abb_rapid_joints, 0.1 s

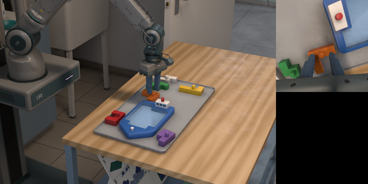R joints -20 37 -5 99 5 44 28, 568 150 59, 1 0 -100, -26 -97 0, 32. Torso joints 497. Base. Camera 1289 -1291 885, -43 78 -46, 88 48 0
MoveAbsJ [-20.4,37.0,-5.4,99.3,4.8,43.6,27.6], vmax, fine, tool0;
g_MoveTo 32.3;
Set_torso [497.1];
Set_base [0.0,0.0,0.0];

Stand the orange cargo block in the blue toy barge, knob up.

MoveAbsJ [-20.3,38.5,-5.2,99.6,4.9,41.7,27.4], vmax, fine, tool0;
Set_base [-0.2,0.0,0.0];
